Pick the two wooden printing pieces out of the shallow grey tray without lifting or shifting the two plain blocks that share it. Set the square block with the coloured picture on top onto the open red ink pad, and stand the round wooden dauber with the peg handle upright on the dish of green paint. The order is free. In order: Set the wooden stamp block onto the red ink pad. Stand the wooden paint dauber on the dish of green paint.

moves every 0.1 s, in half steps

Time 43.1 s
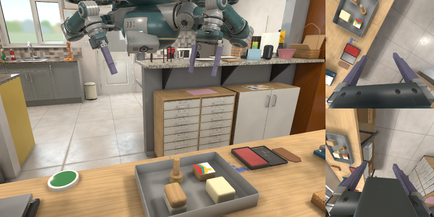C519 R457531439533594493469517594080e403489483 L538529423483598488422494563080e585495464

hold
hold
Le491518495
Le484530490
Le480536489
Le482532490
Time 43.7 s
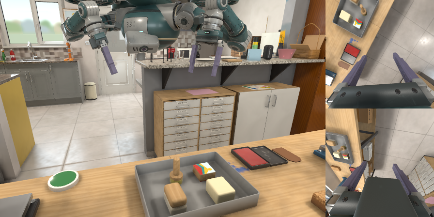C519 R457531439533594493469517594080e403489483 L538529423483598488422494563080e583500463

L499502491498496499494
L498504474493484496500
L496506450487470494500
L493508426479456493500
L491510408472448495500
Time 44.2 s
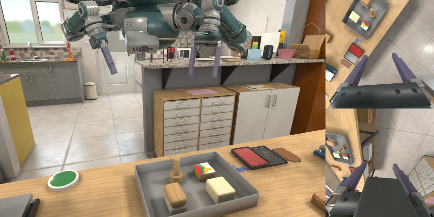C519 R457531439533594493469517594080e403489483 L538530417488597481415500552074e582499458

L490512398467442497500
L491510406469448498500
L493506428475460500500
L494502454482474502500
L493502464486480504500
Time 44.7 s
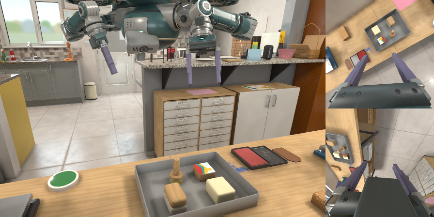C519 R457531439533594493469517594080e403489483 L536532396504590457401509512074e581488449

L497502465486482504500
L504502463485480501500e488508485
L498506455482476502500e472564484
L488508435475466506500e451590475
L485508419468462508500
